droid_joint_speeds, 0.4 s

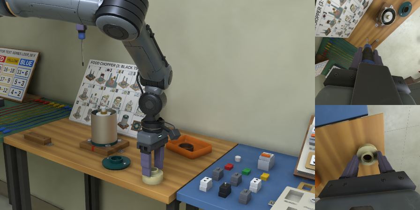R joints 85 53 -123 94 -53 -6 19, 440 -357 40, 1 -1 -100, -93 -36 0, 52. L joints 137 26 -115 112 -71 37 134, 425 116 433, 0 0 -100, -63 -77 0, 30. Torso joints 494. Base. Camera -109 -1184 514, 54 80 -27, 83 -56 1

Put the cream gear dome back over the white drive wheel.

[0.00, 0.00, 0.00, 0.00, 0.00, 0.00, 0.00, 0.78, 0.00, 0.00, 0.00, 0.00, 0.00, 0.00, 0.00, 0.99, 0.000, 0.000, 0.000, 0.000]
